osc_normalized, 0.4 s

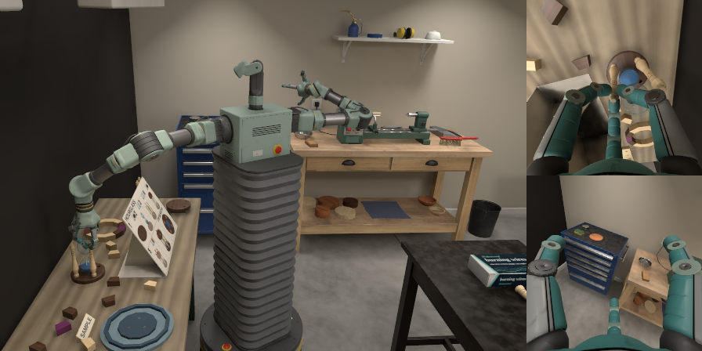R 384 -513 587, 96 -19 -19, -24 -92 -29, 142, tips 0 -82 147, 71 41 147, -71 41 147. L -3 750 158, 0 0 -100, 24 97 0, 10, tips 0 12 145, 11 -7 146, -12 -7 146. Base. Camera -1510 1016 1014, 76 -53 -37, -56 -83 4

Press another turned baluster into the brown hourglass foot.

[0.002, -0.018, -0.007, 0.000, 0.000, 0.000, -1.00, 0.000, 0.000, 0.000, 0.000, 0.000, 0.000, 0.000, 0.000, 0.000, -0.002, -0.013, -0.085, 0.000, 0.000, 0.000, 0.68, 0.000, -0.070, -0.057, -0.083, 0.050, -0.095, 0.075, 0.050, -0.088, 0.000, 0.000, 0.000]
